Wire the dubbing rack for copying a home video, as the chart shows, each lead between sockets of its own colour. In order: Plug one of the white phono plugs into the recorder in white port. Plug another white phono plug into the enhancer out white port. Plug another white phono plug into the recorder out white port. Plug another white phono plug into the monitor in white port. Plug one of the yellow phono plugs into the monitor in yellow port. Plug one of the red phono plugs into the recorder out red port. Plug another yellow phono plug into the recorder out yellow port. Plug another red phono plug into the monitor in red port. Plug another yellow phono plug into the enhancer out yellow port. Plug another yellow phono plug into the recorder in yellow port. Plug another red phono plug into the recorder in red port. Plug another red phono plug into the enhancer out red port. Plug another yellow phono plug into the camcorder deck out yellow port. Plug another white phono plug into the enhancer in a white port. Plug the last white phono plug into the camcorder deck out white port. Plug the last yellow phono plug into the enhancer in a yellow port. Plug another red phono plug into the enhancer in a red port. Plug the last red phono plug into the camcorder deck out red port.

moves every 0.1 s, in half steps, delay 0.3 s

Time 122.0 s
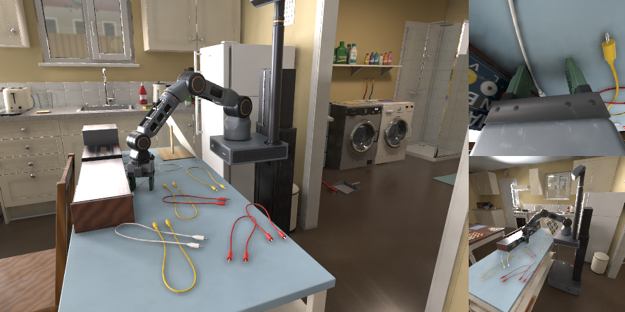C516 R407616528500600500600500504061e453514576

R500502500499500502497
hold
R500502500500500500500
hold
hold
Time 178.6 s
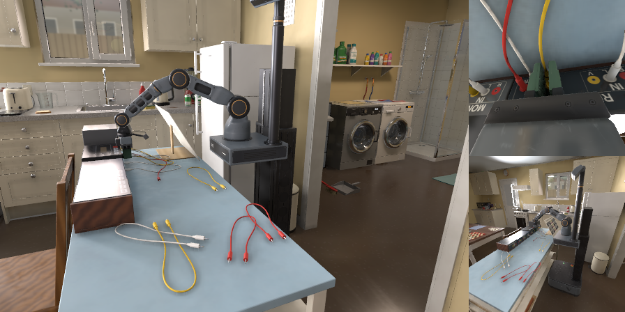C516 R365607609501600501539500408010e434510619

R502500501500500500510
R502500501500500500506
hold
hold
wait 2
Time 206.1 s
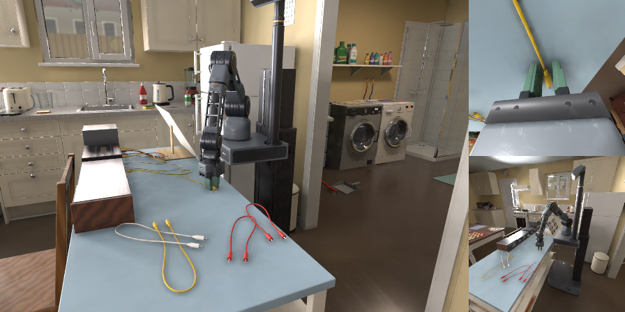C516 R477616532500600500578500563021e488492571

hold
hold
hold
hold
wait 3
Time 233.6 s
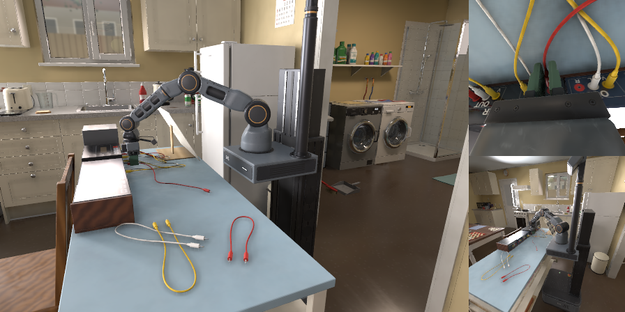C516 R381607580501600501539500408010e452513577

R489498496499500502500
R487496495
R485496494
R484496495
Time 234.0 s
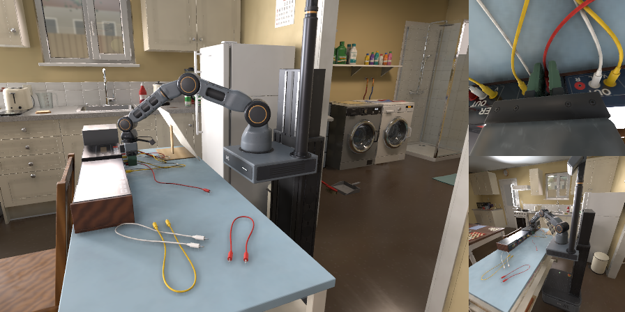C516 R379608580502600500539500408010e451515577

R484496495
R481496493
R481496493
hold
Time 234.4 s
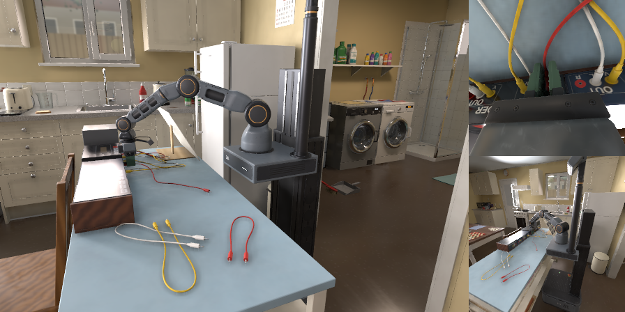C516 R378608579502600500539499408010e451517576

hold
R496496500
R502496501
hold
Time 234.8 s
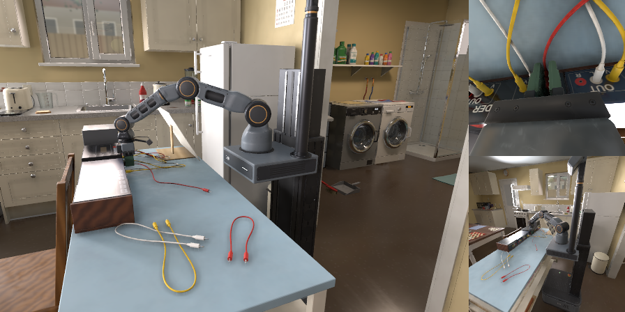C516 R377608579503600500539499408010e450518576

hold
R500498500500500500500
hold
hold
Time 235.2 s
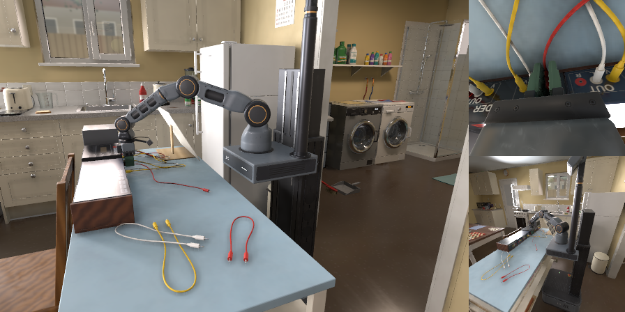C516 R377608579501600500539500408010e451517576

hold
R500500500
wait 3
R500500500500500500510
R500500500500500500506
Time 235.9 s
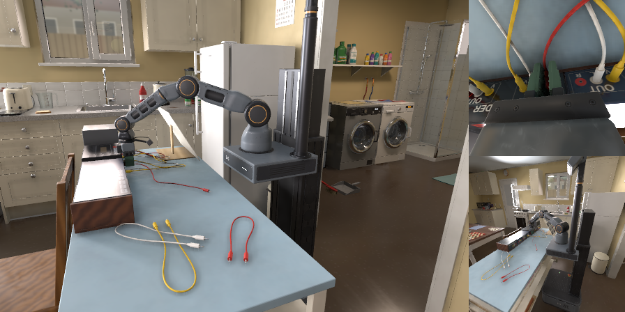C516 R377608579502600501539500408010e451517576

hold
hold
hold
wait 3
R505472503499500502500
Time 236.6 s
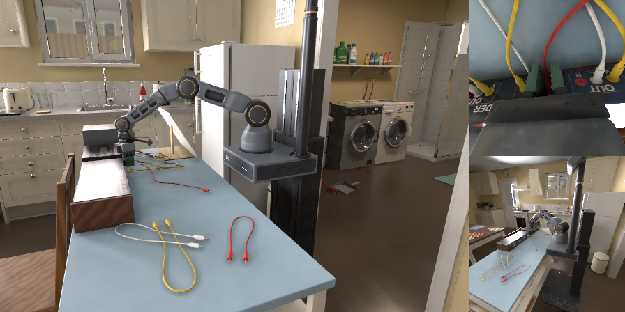C516 R377608579502600501539500408016e451517576

R514448499499496502505
R543454479500476500500
R570482456500454500500
R588496441500440500500
R599500438500434500500
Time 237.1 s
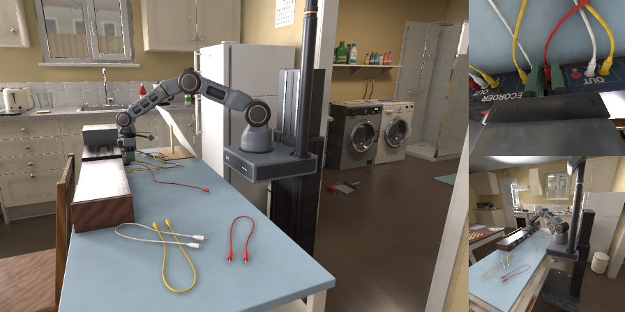C516 R384600576501600500550500413019e454508575

R600500436500432500500
R601500434499432497500
R602500433499432497500
R602502433500432500500
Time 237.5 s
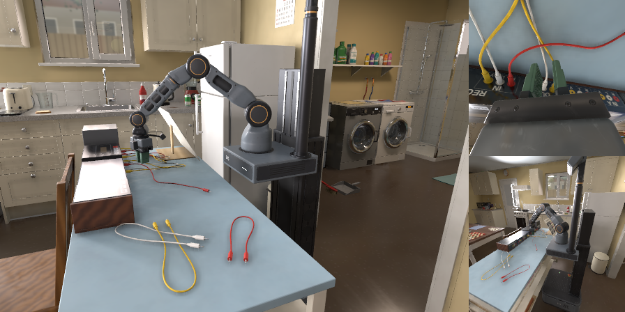C516 R402600564500600501581501442021e465493569

R600502433500432500500
R599502435499434497500
R599502435499434497500
R601502434498432499500
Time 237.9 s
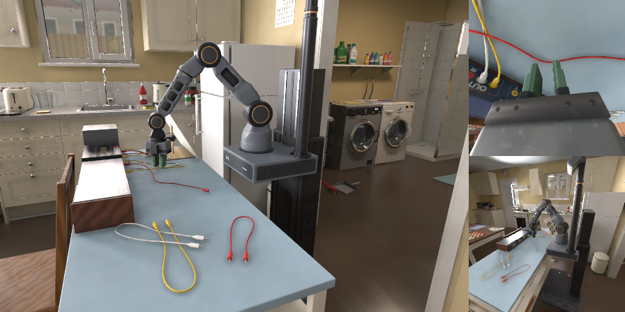C516 R425600550499600501599501490021e475483562

R599500435498434499500
R600500433498434499500
R597502434500434500500
R592502438501438498500
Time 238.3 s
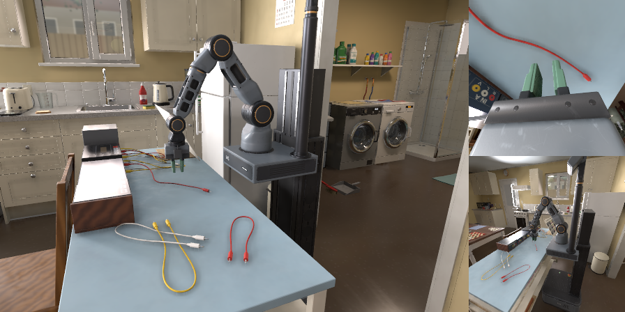C516 R449600535500600500590500544021e485478555

R570502453499452497500
R546500469498468499500
R525500482498484499500
R511500490498494499500
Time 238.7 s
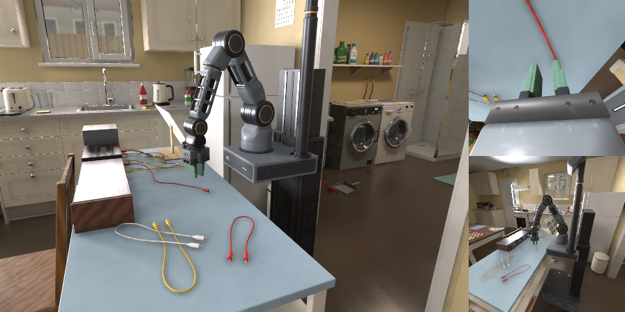C516 R467601523500600501564500577021e495475548

hold
hold
hold
hold
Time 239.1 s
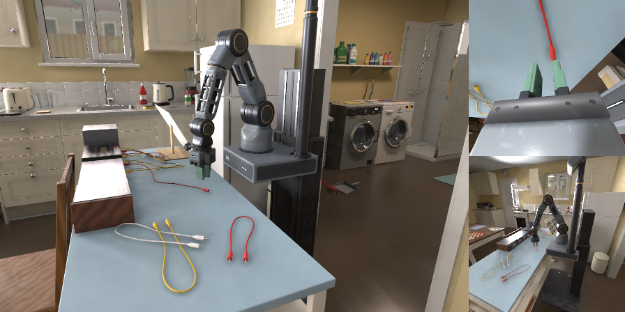C516 R469601522500600500560500580021e496475547

hold
R499524513
R496550526
R496558523
R499550513
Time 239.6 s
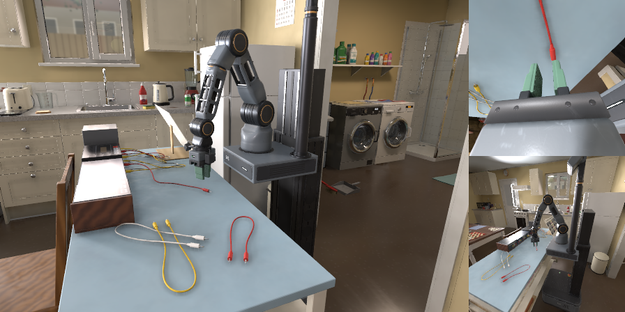C516 R469603523500600500560500580021e495475546

R500536507
R499522502
R500512500
R500508500
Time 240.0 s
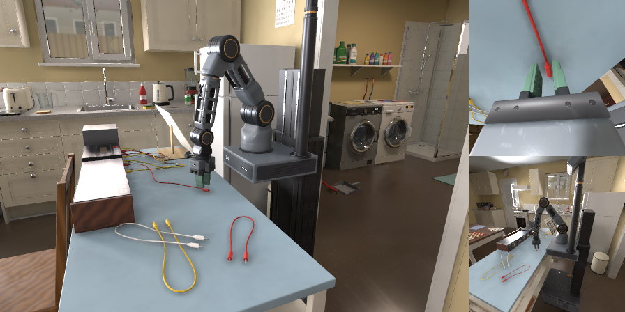C516 R469613526500600500560500580021e486482541

R500506500
R500506500
hold
hold
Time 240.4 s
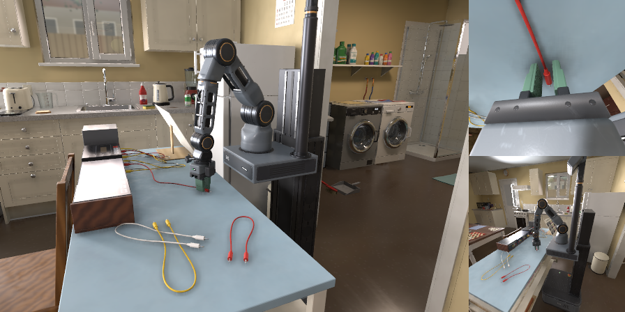C516 R468616526500600500560500580021e485484540

R500500500500500500478
hold
hold
hold
hold
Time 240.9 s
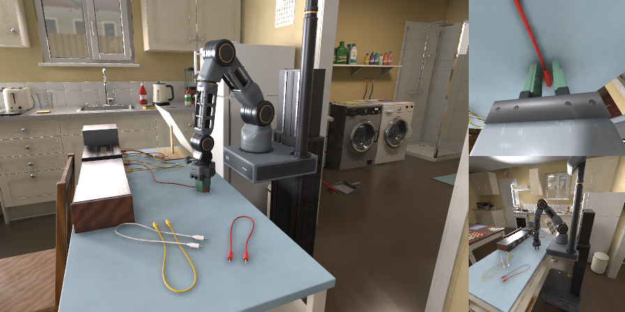C516 R468616526500600500560500580018e484484540

hold
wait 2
R500472500
R497444501500502500500
R491430504500508500500
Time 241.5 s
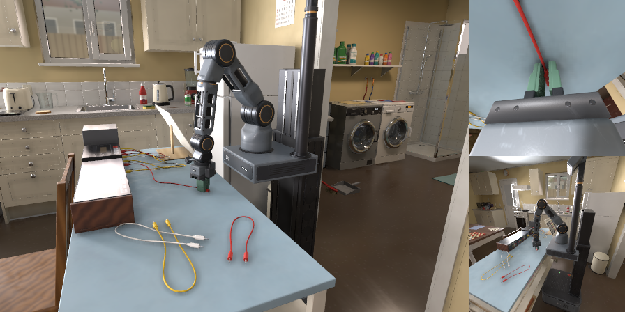C516 R468616526500600500560500580010e484484540

R478436506501520498500
R450460510501546498500
R421482516500570500500
R406496521502582501500
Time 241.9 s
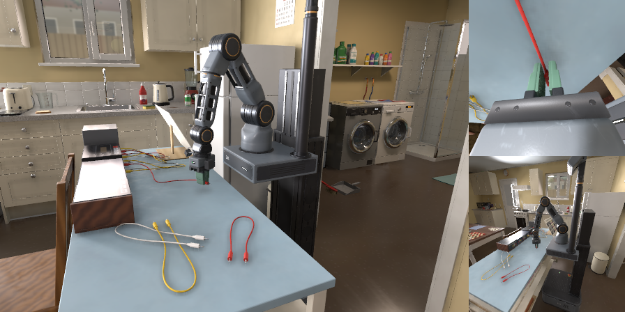C516 R467605527500600500564500577010e493476548

R406498521502582501500
R404498520502584501500
R404500520500584500500
R407500520500582500500
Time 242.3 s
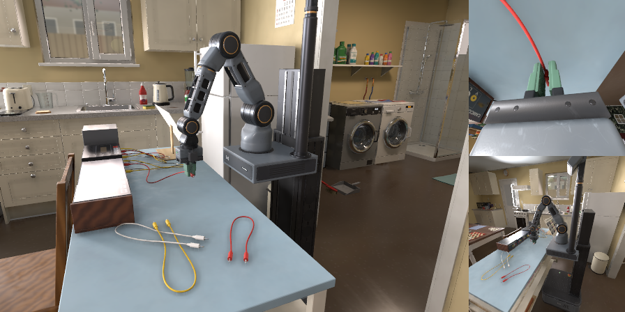C516 R450601530500600500594500535010e486478552

R407498520502582501500
R409498521502582501500
R409498521502584501500
R409498521500582500500
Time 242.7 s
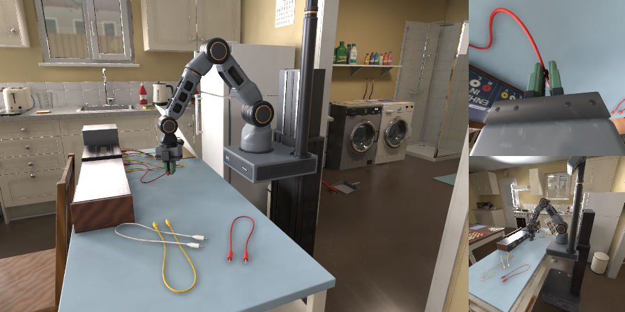C516 R427600535501600500594499465010e476484554

R413498518499578502500
R432498513501560503500
R453498509502540501500
R475500504500522500500
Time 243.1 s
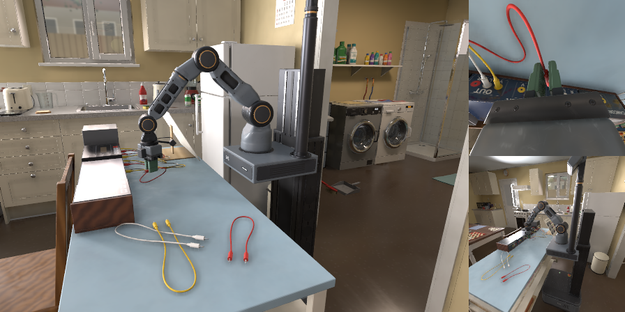C516 R410600539502600500563499422010e467493556

R489500503
R497498501499502502500
hold
hold
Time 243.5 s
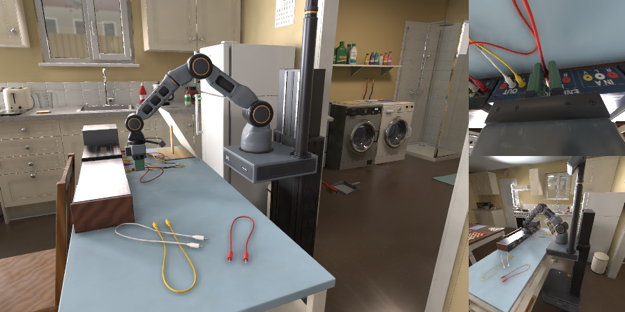C516 R401600540501600500540500408010e463496557

hold
hold
R489502526
R478502552
R473502570
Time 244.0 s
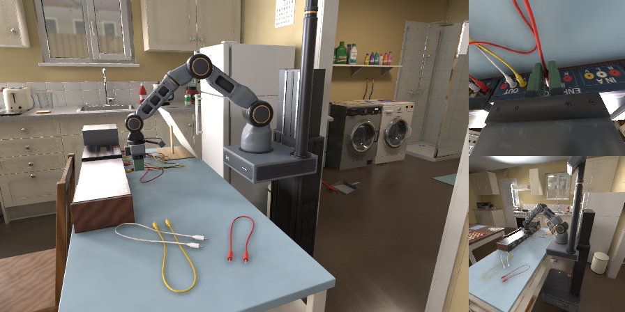C516 R401600540501600500539500408010e464496557

R470500575503500499500
R468500578
R470504575
R474514564
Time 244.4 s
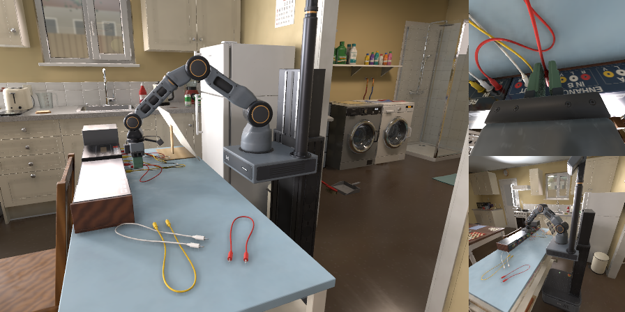C516 R395600554501600500539500408010e461498564

R479526548
R486530524
R493528508
R498518499
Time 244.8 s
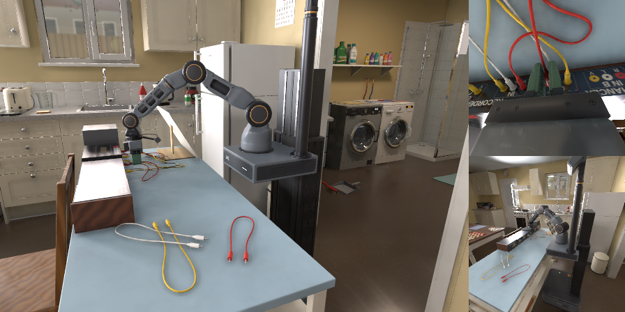C516 R389603568501600501539500408010e457503570

hold
R501502498
hold
hold
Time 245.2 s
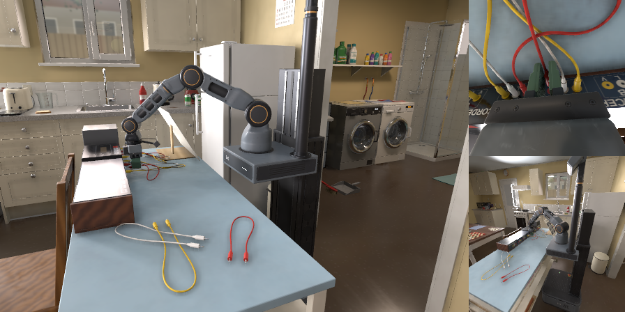C516 R388607568501600501539500408010e455506571

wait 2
R497500501
R492500498
R490500497
R490500497
R490500497
R490500497
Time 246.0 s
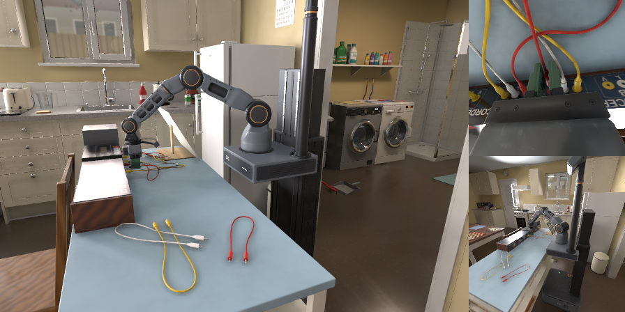C516 R387607568501600501539500408010e455507570

R489500496
R489500496
R489500496
R487500495499500502500
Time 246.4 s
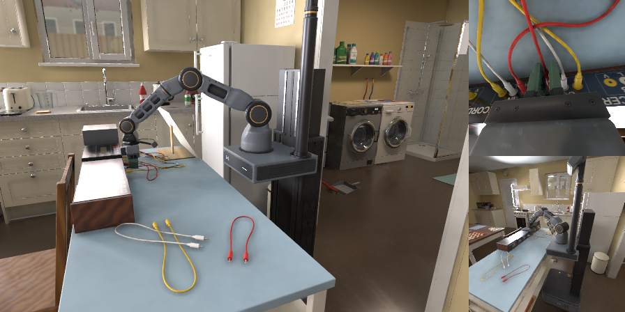C516 R385607567501600501539500408010e454509570

R487498495
R485498494
R483498493
hold
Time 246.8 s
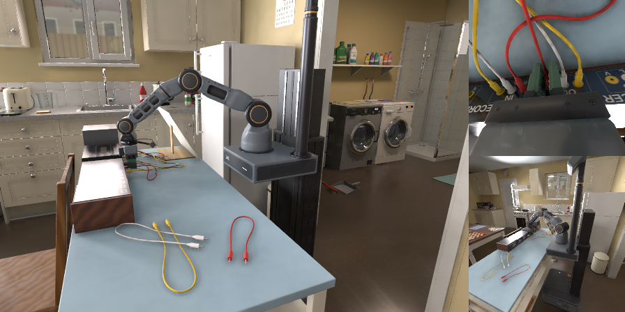C516 R384607567502600501539500408010e453511570

hold
hold
R497498498
R502498501
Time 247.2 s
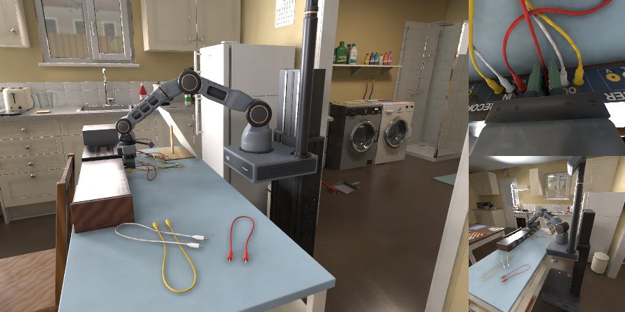C516 R383607566502600501539500408010e453512570

hold
R502498501
hold
hold
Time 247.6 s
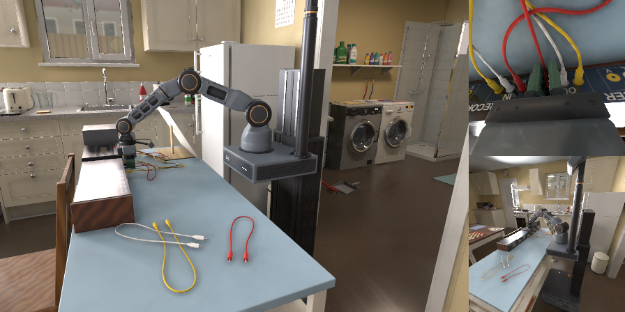C516 R383607566501600501539500408010e453511570

R503498499500500500510
R503498499500500500506
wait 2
R500500500
hold
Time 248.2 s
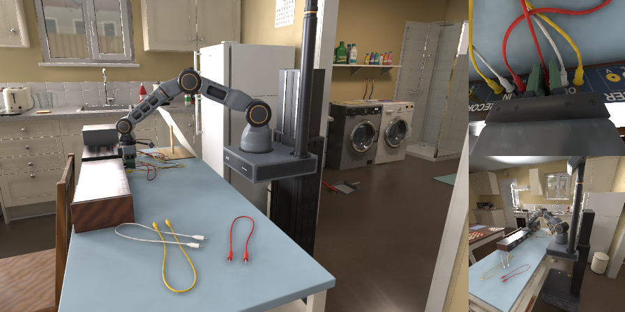C516 R383607566501600501539500408020e453510570

hold
hold
hold
R503474502
R507446511499504502523
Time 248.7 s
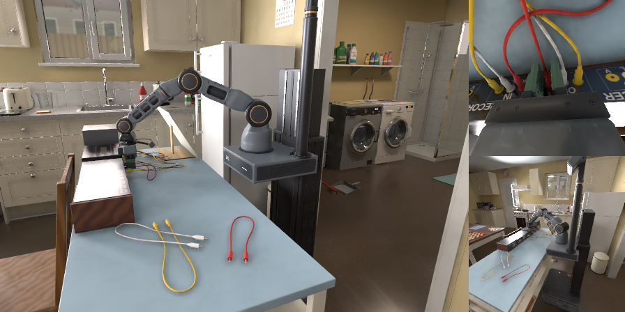C516 R383607566501600501539500408016e453510570

R511430541497520505500
R514428571498536508500
R513426589497546512500
R510422597498552515500
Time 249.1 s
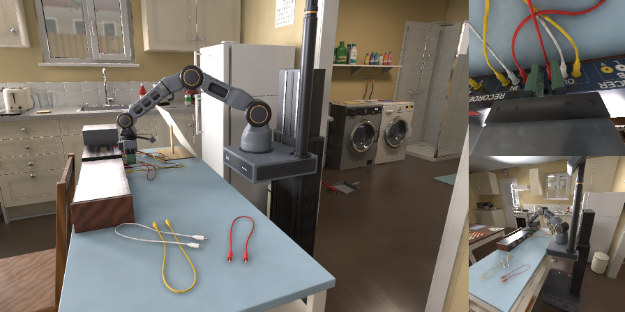C516 R384597570499600500533500406021e457503572

R510422601499552513500
R508424600502552513500
R509422603504554514500
R509420603504554514500
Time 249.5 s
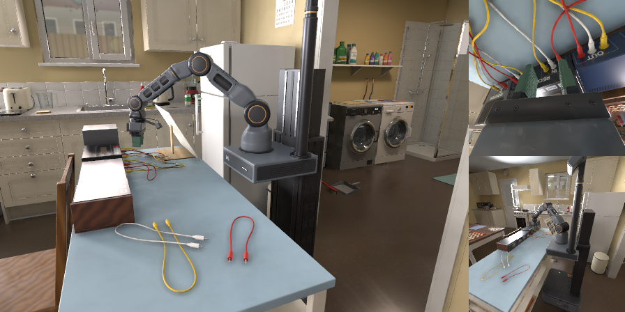C516 R387579593488599501492500400039e466491581

R509422603505552515500
R511422604509554512500
R514424606515554506500
R516428607520552502500
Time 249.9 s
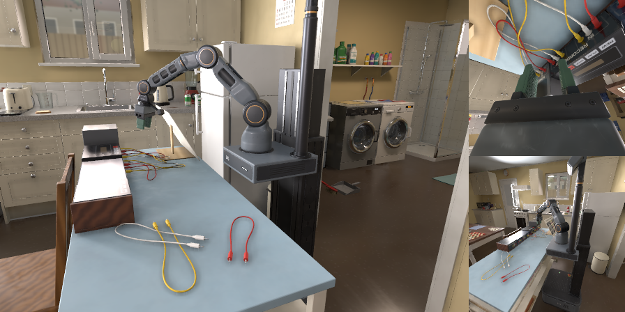C516 R389562616479597511453500412039e474485587

R523434611524552498500
R530444611525550494500
R536462609523550493500
R536484600522546490500
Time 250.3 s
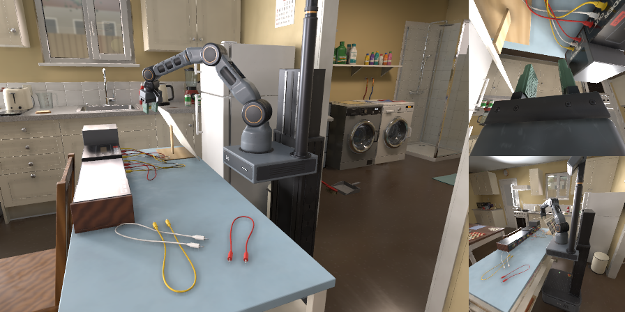C516 R392548637485594529426508434039e477484592

R517512559517526487500
R494532515512508484500
R489528496508500482500
R495514497507500483500
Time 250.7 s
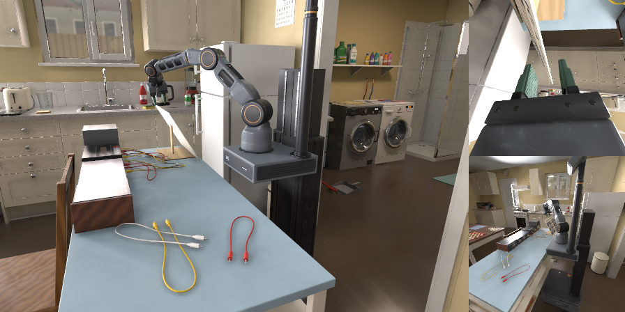C516 R399544656502589545410522461039e473489597

R500504500504500489500
hold
hold
hold
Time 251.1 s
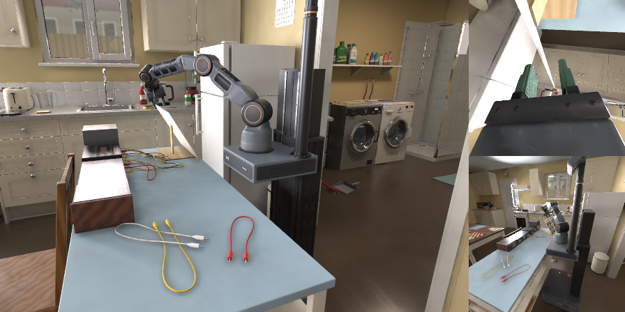C516 R397548656513586549413534463039e468495598

hold
R506516501504500493500
R513530505507500488494
R517538507506500485500
R519534507506500485490
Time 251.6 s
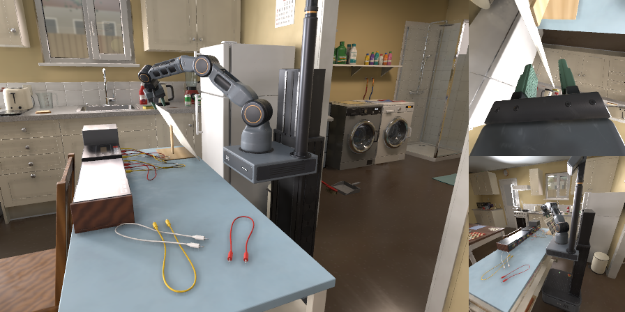C516 R398549656514585550414536464039e468495598

R519530507506500485500
R518526506504500489500
R510516503502500492500
R503504502
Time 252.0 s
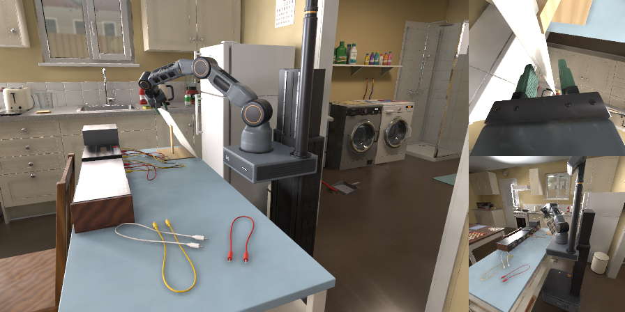C516 R402556657524580555419547466029e466498598

R500500500
R500500500500500500470
hold
hold
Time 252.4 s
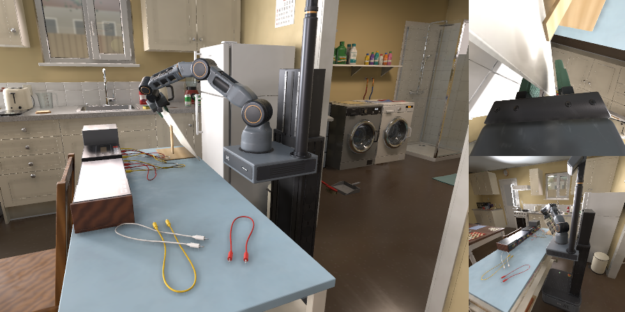C516 R403558658526579556420550466029e465499598

hold
hold
hold
hold
hold
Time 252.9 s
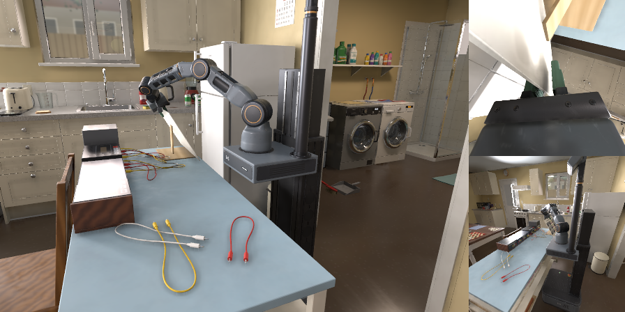C516 R403558658526579556420550466005e465499598

R500500500500500500500
hold
hold
hold
R498480499
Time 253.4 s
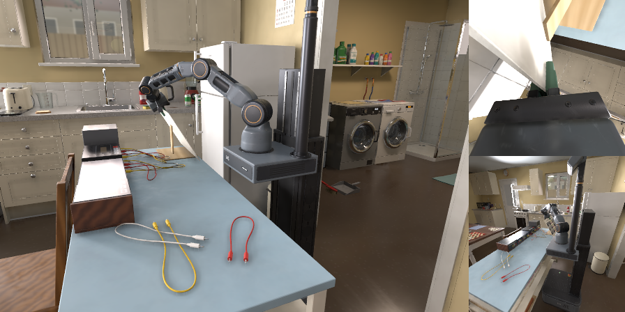C516 R403558658526579555420550466003e466498598

R498460496
R494448483
R488452465
R480470444
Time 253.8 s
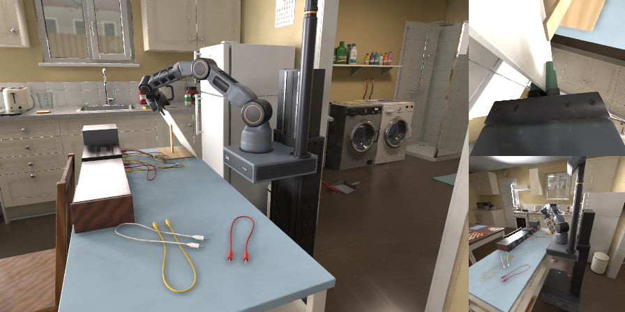C516 R403555658526580555420550466003e466497598

R476488430
R473496424
R471498423
R474502426
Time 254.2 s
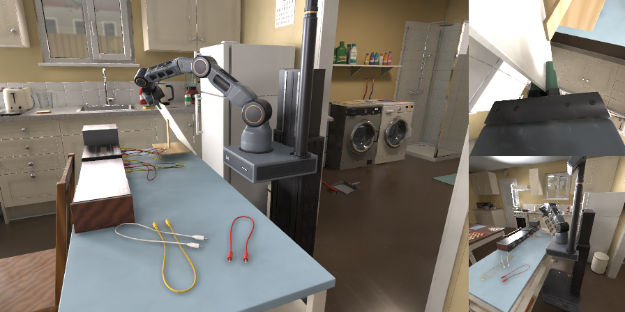C516 R399548647526579555420550466003e466496593

R478506436
R480518458
R482530480
R482528492
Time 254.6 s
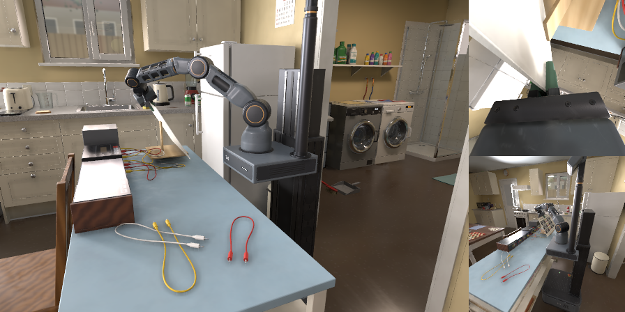C516 R393549630526579555420550466003e462497586

R482518492
R488508493
hold
hold
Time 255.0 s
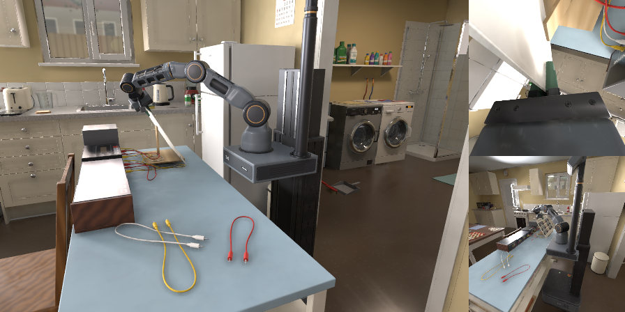C516 R389555628526579555420550466003e459502585

hold
R501498498
R501502498
R501504498
R500506500
R500508500
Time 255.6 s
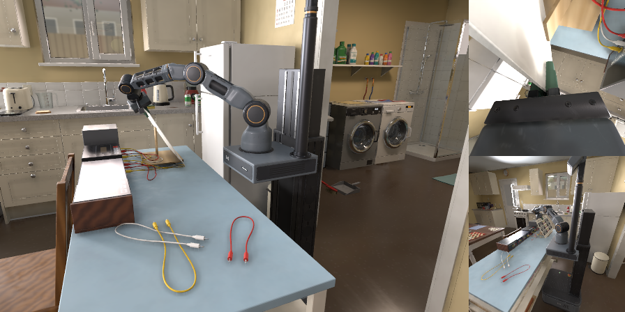C516 R389555628526579555420550466003e458503585

R500508500
R501496498
hold
hold
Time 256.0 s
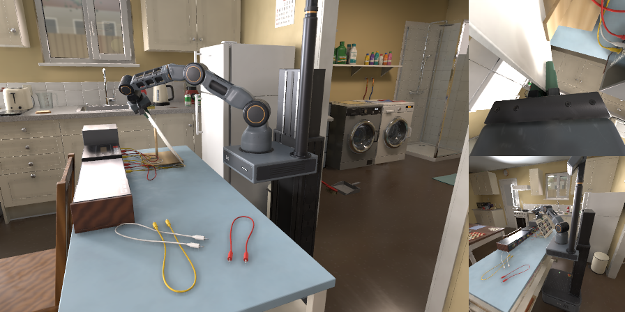C516 R389557628526579555420550466003e458504585

hold
hold
hold
R500500500500500500527
hold
